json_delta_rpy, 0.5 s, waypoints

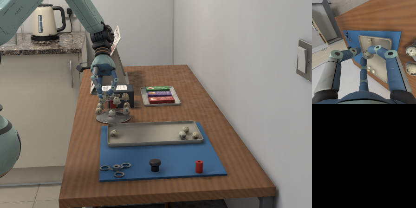R 409 -23 151, -35 -61 -71, 83 15 -54, 23, tips 0 -17 145, 18 9 146, -19 9 146. Base. Camera -391 -1524 637, 54 79 -30, 82 -57 -1

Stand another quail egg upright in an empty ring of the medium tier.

{"arm": {"position": {"x": 5.3, "y": 64.4, "z": 5.2}, "rotation": {"roll": -4.6, "pitch": 18.1, "yaw": 39.5}, "grip": 0.06, "thumb": {"thumb_x": 0.0, "thumb_y": 0.4, "thumb_z": 0.1}, "index": {"index_x": -4.2, "index_y": -0.8, "index_z": -1.4}, "middle": {"middle_x": 4.3, "middle_y": -1.0, "middle_z": -1.5}}}
